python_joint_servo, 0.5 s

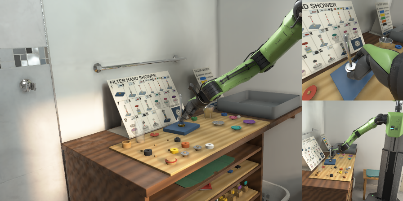R joints -22 55 95 -73 153, 357 -605 70, 54 -28 -79, -47 -89 0, 22, tips 14 21 124, 15 71 125, 6 44 65, -10 42 57. Torso joints 771. Base. Camera 914 514 427, -33 -92 -21, -93 35 -6
arm.servo_j([-0.377, 0.961, 1.661, -1.275, 2.667])
arm.gripper.move(0.022)
arm.move_thumb(0.014, 0.021, 0.124)
arm.move_index(0.015, 0.071, 0.125)
arm.move_middle(0.006, 0.044, 0.065)
arm.move_ring(-0.010, 0.042, 0.057)
torso.move(0.771)
base.move(0.000, 0.000, 0.000)

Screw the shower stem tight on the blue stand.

arm.servo_j([0.246, 0.720, 1.201, -1.885, 2.659])
arm.gripper.move(0.006)
arm.move_thumb(0.018, 0.050, 0.116)
arm.move_index(0.019, 0.043, 0.116)
arm.move_middle(0.006, 0.044, 0.063)
arm.move_ring(-0.010, 0.042, 0.056)
